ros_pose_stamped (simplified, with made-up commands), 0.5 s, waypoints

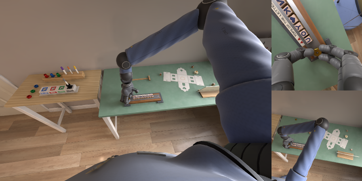R 584 -17 828, 0 0 -100, -80 60 0, 13, tips 0 -19 157, 15 15 159, -15 17 160. Base. Camera 132 -14 1502, 62 -8 -78, -14 -99 0
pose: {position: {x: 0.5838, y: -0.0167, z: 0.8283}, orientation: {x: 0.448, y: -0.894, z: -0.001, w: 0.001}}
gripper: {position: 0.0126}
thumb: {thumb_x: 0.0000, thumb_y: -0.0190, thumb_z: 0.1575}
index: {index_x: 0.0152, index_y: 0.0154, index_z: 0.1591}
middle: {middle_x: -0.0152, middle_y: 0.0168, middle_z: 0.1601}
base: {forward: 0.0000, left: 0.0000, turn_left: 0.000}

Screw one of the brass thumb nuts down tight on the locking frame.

pose: {position: {x: 0.5843, y: -0.0164, z: 0.8286}, orientation: {x: 0.448, y: -0.894, z: 0.000, w: 0.004}}
gripper: {position: 0.0193}
thumb: {thumb_x: 0.0000, thumb_y: -0.0226, thumb_z: 0.1577}
index: {index_x: 0.0152, index_y: 0.0179, index_z: 0.1593}
middle: {middle_x: -0.0152, middle_y: 0.0193, middle_z: 0.1606}
